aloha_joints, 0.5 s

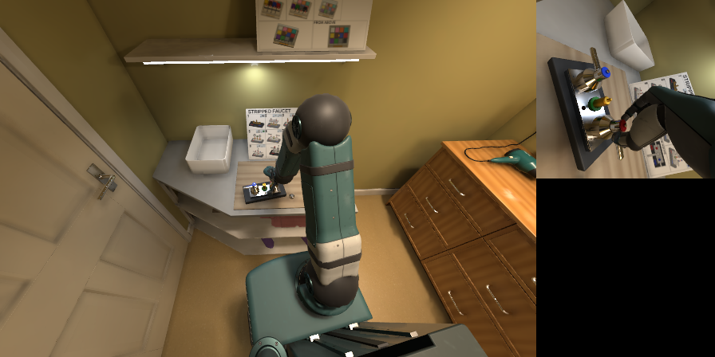R joints -2 31 130 -22 -30, 546 11 110, 15 -30 -94, 90 43 1, 13, tips 15 27 124, 15 67 125, 6 44 73. Torso joints 655. Base. Head -12 52. Camera 14 157 821, 61 -13 -78, -21 -98 0
[-0.032, 0.535, 2.267, -0.387, -0.529, 0.14, 0.015, 0.027, 0.124, 0.015, 0.067, 0.125, 0.006, 0.044, 0.073, 0.655, 0.000, 0.000, 0.000, -0.211, 0.900]

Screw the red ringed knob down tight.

[-0.079, 0.680, 2.431, -1.042, -1.158, 0.14, 0.015, 0.027, 0.124, 0.015, 0.066, 0.125, 0.006, 0.044, 0.074, 0.656, 0.000, 0.000, 0.000, -0.211, 0.900]
